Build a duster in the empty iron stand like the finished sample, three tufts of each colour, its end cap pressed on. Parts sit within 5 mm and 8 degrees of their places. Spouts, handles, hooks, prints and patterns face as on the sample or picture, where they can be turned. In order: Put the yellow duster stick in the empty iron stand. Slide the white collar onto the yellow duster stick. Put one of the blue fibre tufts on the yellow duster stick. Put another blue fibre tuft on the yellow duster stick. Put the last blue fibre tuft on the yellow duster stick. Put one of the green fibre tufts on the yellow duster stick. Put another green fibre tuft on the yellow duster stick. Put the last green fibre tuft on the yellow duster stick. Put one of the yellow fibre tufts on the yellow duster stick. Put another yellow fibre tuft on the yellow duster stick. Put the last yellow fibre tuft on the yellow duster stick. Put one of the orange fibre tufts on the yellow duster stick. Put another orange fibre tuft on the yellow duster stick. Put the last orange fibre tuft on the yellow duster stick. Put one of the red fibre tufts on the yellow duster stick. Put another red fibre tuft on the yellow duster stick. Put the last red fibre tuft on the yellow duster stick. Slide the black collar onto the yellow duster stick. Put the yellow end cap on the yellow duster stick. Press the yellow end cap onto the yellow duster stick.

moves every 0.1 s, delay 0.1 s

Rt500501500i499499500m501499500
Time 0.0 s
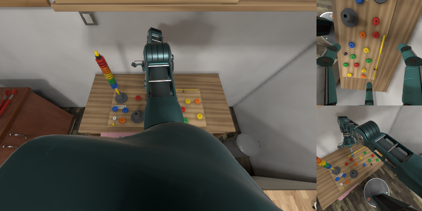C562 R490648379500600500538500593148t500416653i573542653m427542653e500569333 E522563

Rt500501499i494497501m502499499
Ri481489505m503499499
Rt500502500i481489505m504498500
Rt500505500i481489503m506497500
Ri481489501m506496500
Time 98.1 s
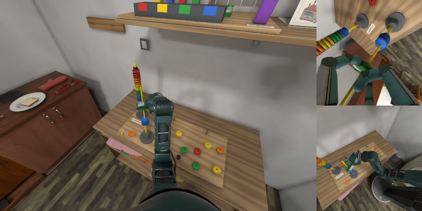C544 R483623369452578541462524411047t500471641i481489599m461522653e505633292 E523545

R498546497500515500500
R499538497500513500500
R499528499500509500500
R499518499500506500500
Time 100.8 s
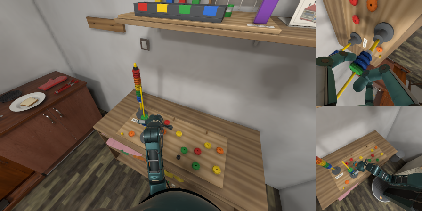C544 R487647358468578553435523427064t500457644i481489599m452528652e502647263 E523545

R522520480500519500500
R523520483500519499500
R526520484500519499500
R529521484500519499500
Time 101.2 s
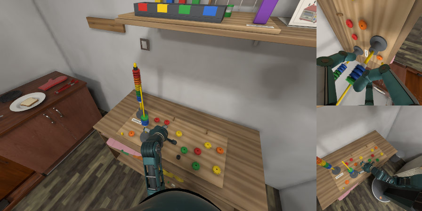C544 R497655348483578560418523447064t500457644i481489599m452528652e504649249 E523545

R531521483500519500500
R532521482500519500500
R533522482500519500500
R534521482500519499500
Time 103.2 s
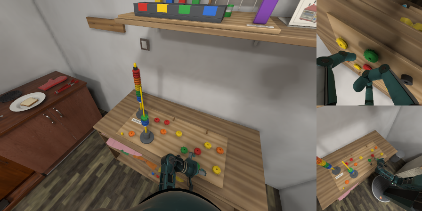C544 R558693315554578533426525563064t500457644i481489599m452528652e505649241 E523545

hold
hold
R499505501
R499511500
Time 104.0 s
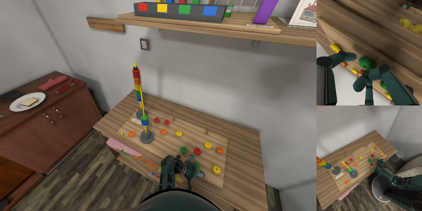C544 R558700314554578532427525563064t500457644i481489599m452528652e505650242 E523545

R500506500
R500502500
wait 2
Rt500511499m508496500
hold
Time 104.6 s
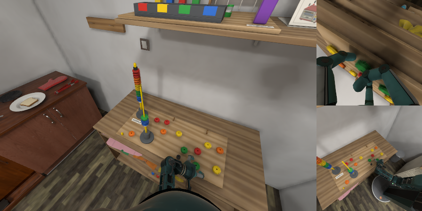C544 R558703314554578532427525563064t500457644i481489599m452528652e505650243 E523545

Rt500510498m507496500
Rt500506499m506496501
Rt500505498m506497500
Rm506497500
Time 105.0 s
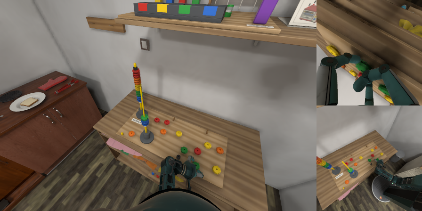C544 R558703314554578532427525563050t500469643i481489599m460523652e505650243 E523545

Rm507496500
hold
hold
hold
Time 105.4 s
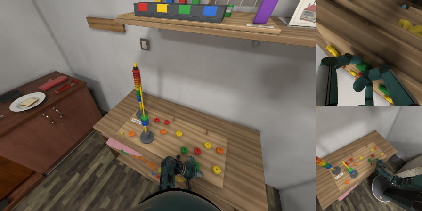C544 R558703315554578532427525563048t500470642i481489599m461522653e505650243 E523545

R498492502500498501500
R496482506499496501500
R491472512498491502500
R486465517498486503500
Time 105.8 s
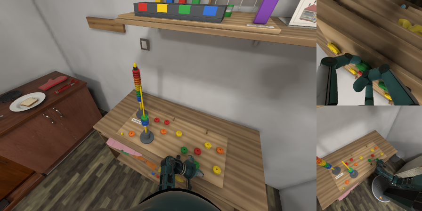C544 R557699315552579533425524561048t500469642i481489599m462522653e505649242 E523545

R482462519497482503500
R480461520497481503500
R479461519498481502500
R480461518498480501500
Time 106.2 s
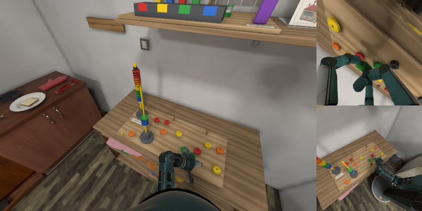C544 R550684323540582541412523541048t500469642i481489599m462522653e505650242 E523545

R480462517499480501500
R480462517499480501500
R479462517500480501500
R479461518501480500500
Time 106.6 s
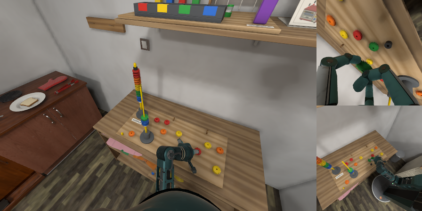C544 R541668331526584548403522514048t500469642i481489599m462522653e505649245 E523545

R478462518501481500500
R478462520502481501500
R478462522503480502500
R478462523504480502500
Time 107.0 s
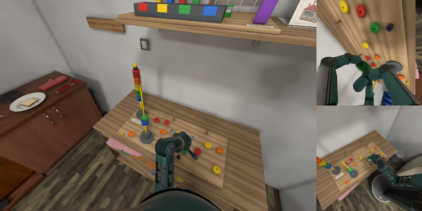C544 R531652339511583555403522487048t500469642i481489599m462522653e506649253 E523545

R477462523504481503500
R477463523504481503500
R478462524504481503500
R479461523504481502500
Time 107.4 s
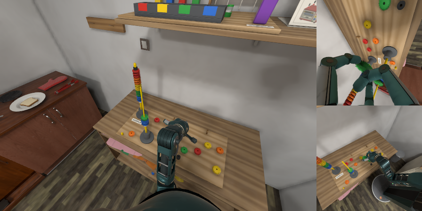C544 R521636349492580560410520462048t500469642i481489599m462522653e507646268 E523545

R480461522504481502500
R481460520504481502500
R482460517503480501500
R483460515503480500500
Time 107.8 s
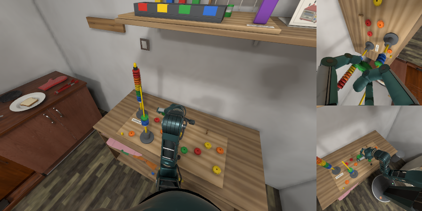C544 R512619358473576559423521439048t500469642i481489599m462522653e510638284 E523545

R484460512502480500500
R485460510502481499500
R486461507502481498500
R486462505501481497500
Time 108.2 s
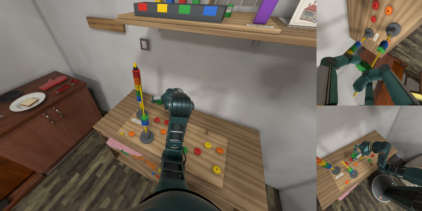C544 R505602363458575552444523421048t500469642i481489599m462522653e515626300 E523545

R487464504501481497500
R486465504500480497500
R483469505500480498500
R480473506500481498500
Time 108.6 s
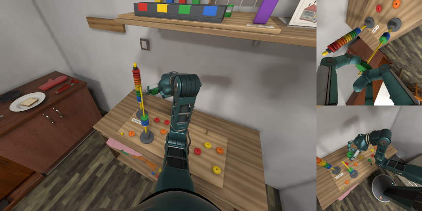C544 R498587365449577539469526408048t500469642i481489599m462522654e519612312 E523545

R475480508499482499500
R473487510499484500500
R476497510499489501500
R483504508499493501500
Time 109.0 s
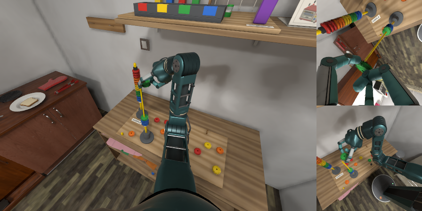C544 R489578368442578524495525403048t500469642i481489599m462522654e518601319 E523545

R492505504
R498502501
R500500500
hold
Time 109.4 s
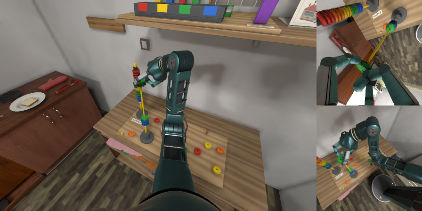C544 R484580370440578519501524403048t500469642i481489599m462522654e516601319 E523545

R499501500
R498504500
R498507500
R499509500
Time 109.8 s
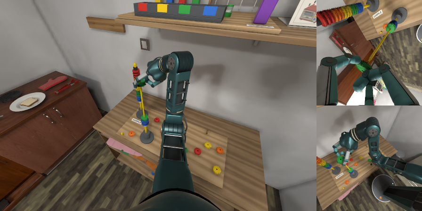C544 R483580370440578519501524403048t500469642i481489599m462522654e515601319 E523545

R500510500
R500509500
R500508500
R500508500
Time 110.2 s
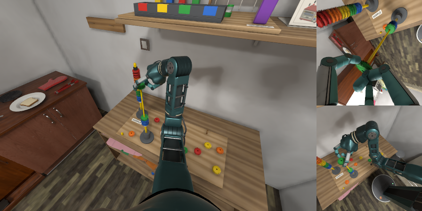C544 R483584370440578519501524403048t500469642i481489599m462522653e515605317 E523545

R500507500
R500504500
hold
hold
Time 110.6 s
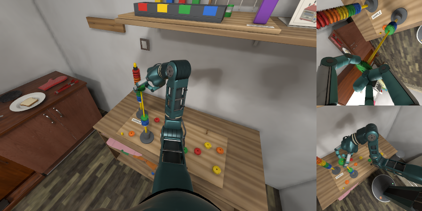C544 R483587370440578519501525403048t500469642i481489599m462522653e514607316 E523545

hold
R500507500500502500500
R500516499500505500500
R500528498500509500500
R500536497500512500500
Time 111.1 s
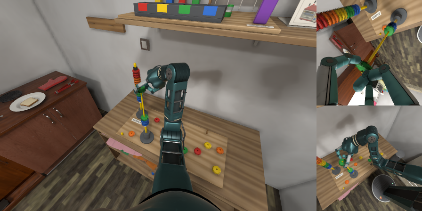C544 R483590370441578521498524403048t500469642i481489599m462522653e514610314 E523545

R499544497499514500500
R498548497499516500500
R498550497499517500500
R498550497500517500500
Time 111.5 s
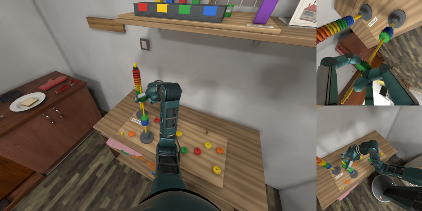C544 R483607369446578532478523405048t500469642i481489599m462522654e509624303 E523545

R498549497500516500500
R498548497499516501500
R499542497499514501500
R499535498500512500500
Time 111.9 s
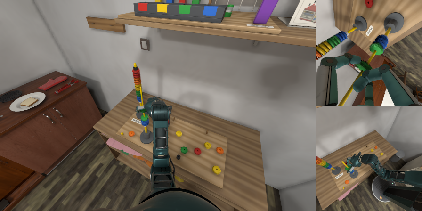C544 R482628368454578543456522413048t500469642i481489599m462522654e503638286 E523545

R499525499500508499500
R499516499500505500500
R500508500500503500500
R500503500
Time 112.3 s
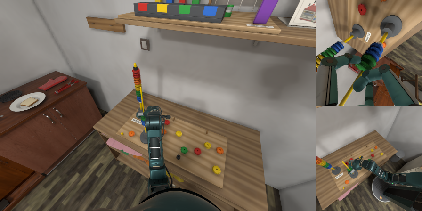C544 R482639368460578548446522419048t500469642i481489599m462522654e501642277 E523545

hold
hold
Rt500486505m491505501
hold
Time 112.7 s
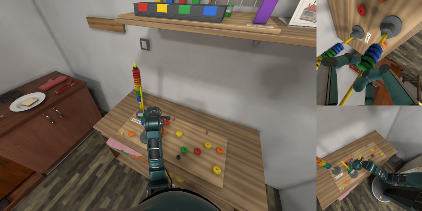C544 R482640368461578549445522420048t500469642i481489599m462522654e501642276 E523545

Rt500486504
Rt500491501m495503499
Rt500497500m497502498
Rt500501499
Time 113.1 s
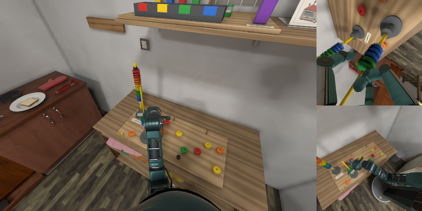C544 R482640368461578549445522420065t500453647i481489599m453527654e501642276 E523545

Rt500502499
hold
Rt500501499
hold
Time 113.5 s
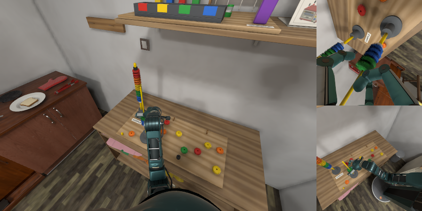C544 R482640368461578549445522420066t500454646i481489599m451528653e501642276 E523545

Rt500501499
Rt500501499
Rt500501499
R501500499t500502499
R504501492
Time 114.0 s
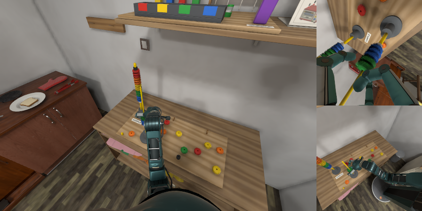C544 R482640368461578549445522420065t500456645i481489599m451528653e501642276 E523545

R508502484
R515507476500501500500
R522515472501503500500
R529526477501506500500
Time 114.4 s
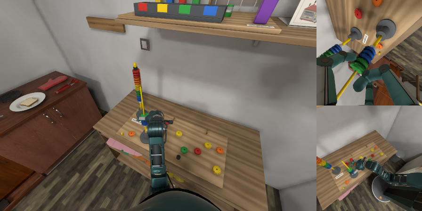C544 R487642360461578549444522420064t500457644i481489599m451528653e503645271 E523545

R533534485501507499500
R536537490500508499500
R539536490500509499500
R541533489500509499500
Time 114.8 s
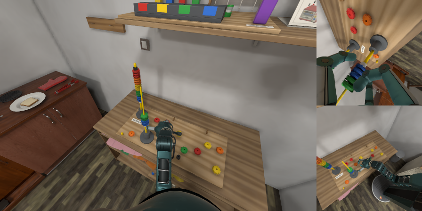C544 R501656354467578554436524427064t500457644i481489599m451528653e505649255 E523545

R541531487500508499500
R541530486499508499500
R542530485499508499500
R542530486499508499500
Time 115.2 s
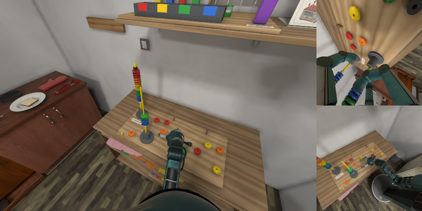C544 R519669348474578557428524435064t500457644i481489599m451528653e506649245 E523545

R542530487500508500500
R543530488500507500500
R542530489501507499500
R538529490501507499500
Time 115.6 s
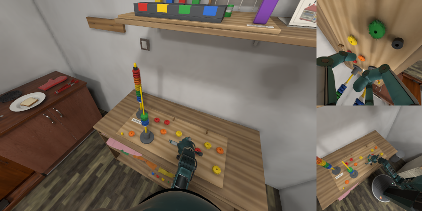C544 R537681343480578559422523442064t500457644i481489599m451528653e504649241 E523545

R531528491501506500500
R520524494500504499500
R510518497500503499500
R503510499
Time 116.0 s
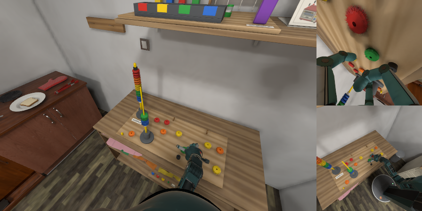C544 R548692340485578561418524448064t500457644i481489599m451528653e504650241 E523545

hold
R500500500
hold
R500501500
R500508500
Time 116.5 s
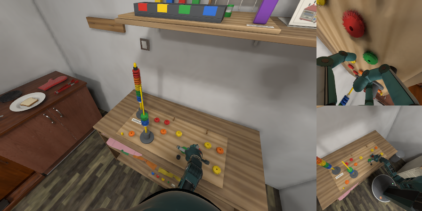C544 R548694340486578561417525449064t500457644i481489599m451528653e504649241 E523545

R500517500
R500521500
R500519500
R500511500
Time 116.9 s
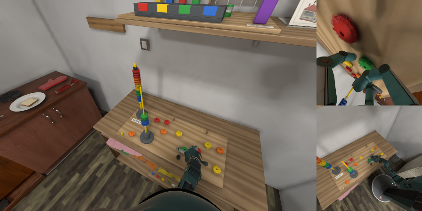C544 R548701340486578561417525449064t500457644i481489599m451528653e505650242 E523545

R500504499
hold
hold
Rt500506499m508495500
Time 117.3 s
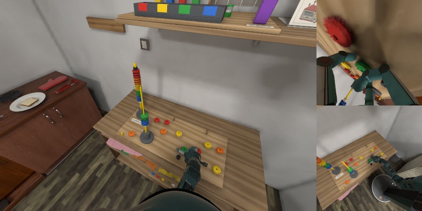C544 R548703340486578561417525449064t500457644i481489599m451528653e505650242 E523545

Rt500511499
Rt500511499m508495500
Rt500508498m507496500
Rm507496500
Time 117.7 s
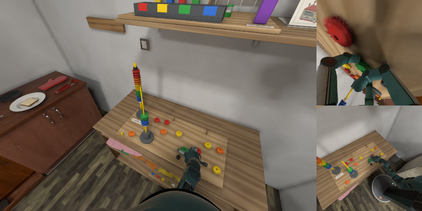C544 R548702340486578561417525449051t500467643i481489599m459524653e505650242 E523545

Rt500503499m507496500
Rt500503498m507496499
Rt500504498
hold
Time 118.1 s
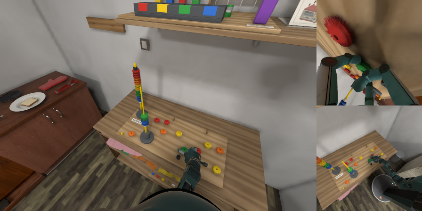C544 R548702340486578561417525449048t500469642i481489599m461522653e505650242 E523545

Rt500505498
hold
Rt500505498
R500499501
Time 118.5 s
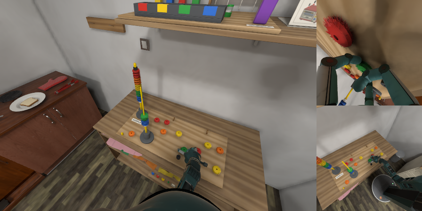C544 R548703340486578561417525449048t500470641i481489599m461523653e505650242 E523545

R499491502500499500500
R497481504500497500500
R492468507499495500500
R488458509499493500500
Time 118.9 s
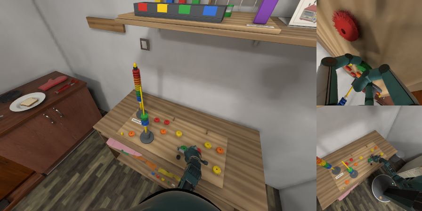C544 R547697340484578561419524447048t500471641i481489599m460523653e505649242 E523545

R484451511499491500500
R481449511498489501500
R478448511498488501500
R477449511499488501500
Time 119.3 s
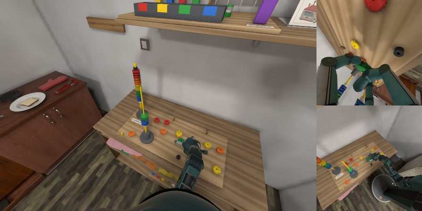C544 R540677345476579556427523436048t500471641i481489599m460523653e507649245 E523545

R476450510500488501500
R475450510500487501500
R475450510500487501500
R476450512500487501500
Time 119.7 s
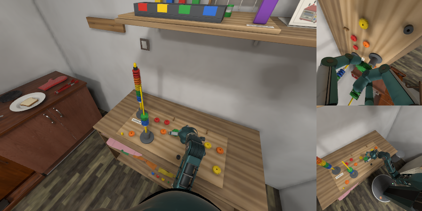C544 R530656349466579551439523424048t500471641i481489599m460523653e511648254 E523545

R477450513501487502500
R478450514501487502500
R479449515502488502500
R479449516502488501500
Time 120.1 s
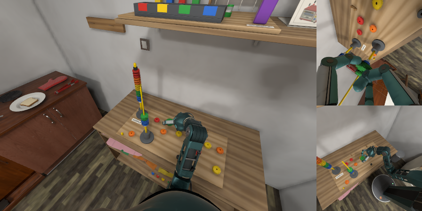C544 R520635354456578545453523415048t500471641i481489599m460523653e518644271 E523545

R479449515502488501500
R480449514501488501500
R480448513501489501500
R480448513501489501500
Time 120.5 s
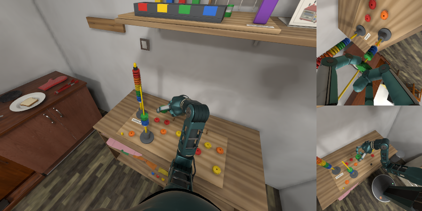C544 R511613360448577538468524408048t500471641i481489599m460523653e523633290 E523545

R479449511501489501500
R477449510501489500500
R473450509501489500500
R470454509501489500500
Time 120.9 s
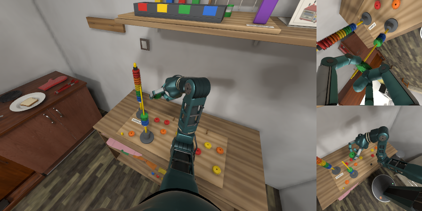C544 R501592365443576530483525405048t500471641i481489599m460523653e525617307 E523545

R465463510500489499500
R464475511499490498500
R471491509499493498500
R481503507500496499500
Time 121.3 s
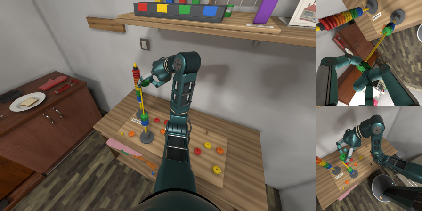C544 R487578369440577521498525403048t500471641i481489599m460523653e519601318 E523545

R491506503
hold
hold
hold
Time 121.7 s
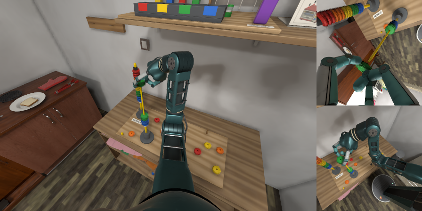C544 R484580370440578520501525403048t500471641i481489599m460523653e515601319 E523545

R499504501
R498508501
R499510501
R500509500
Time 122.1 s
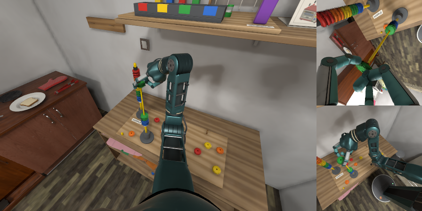C544 R483582370440578520501525403048t500471641i481489599m460523653e515602318 E523545

R500508500
R500508500
R500508500
R500507500
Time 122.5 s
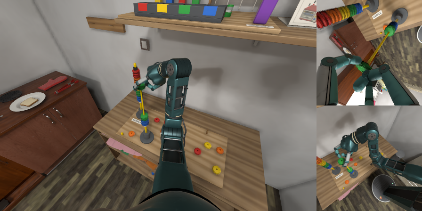C544 R483585370440578520501525403048t500471641i481489599m460523653e515606317 E523545

R500504500
hold
hold
R500509499499502500500
